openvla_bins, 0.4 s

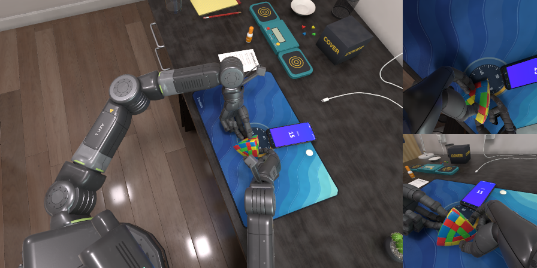R 173 68 829, -32 -24 92, 89 -40 20, 27, tips 15 17 125, 15 76 125, 6 43 74, -10 40 66, -21 39 60. L 145 4 828, 40 91 8, 27 -3 -96, 28, tips 15 -25 124, 23 -68 125, 6 -67 125, -10 -40 65, -21 -39 59. Camera 801, 2 -41 -91

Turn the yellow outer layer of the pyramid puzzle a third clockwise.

128 128 128 129 128 128 29 129 137 127 129 122 127 128 128 126 128 128 126 128 128 126 129 129 127 147 165 134 68 127 134 129 129 126 128 128 125 128 128 128 129 128 128 129
